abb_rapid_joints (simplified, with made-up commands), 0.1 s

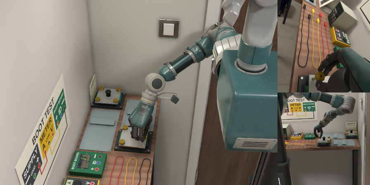R joints -23 71 -13 114 87 -36 -52, 332 -262 73, 1 1 -100, 50 86 2, 17, tips 15 29 124, 24 62 125, 7 60 125, -10 43 56, -22 41 51. Torso joints 857. Base. Camera 290 770 1108, 4 -78 -62, -100 -5 0
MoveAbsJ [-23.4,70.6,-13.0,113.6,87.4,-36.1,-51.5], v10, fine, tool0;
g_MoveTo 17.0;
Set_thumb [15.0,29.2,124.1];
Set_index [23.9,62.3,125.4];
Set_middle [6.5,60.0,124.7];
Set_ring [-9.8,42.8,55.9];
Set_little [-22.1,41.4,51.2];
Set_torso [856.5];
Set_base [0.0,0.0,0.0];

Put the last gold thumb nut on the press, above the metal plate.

MoveAbsJ [-21.5,67.7,-15.2,111.2,86.2,-36.8,-53.2], v150, fine, tool0;
g_MoveTo 1.9;
Set_thumb [16.5,35.3,123.1];
Set_index [23.0,57.9,124.2];
Set_middle [6.4,57.6,124.5];
Set_ring [-9.8,42.8,57.7];
Set_little [-21.7,41.6,51.7];
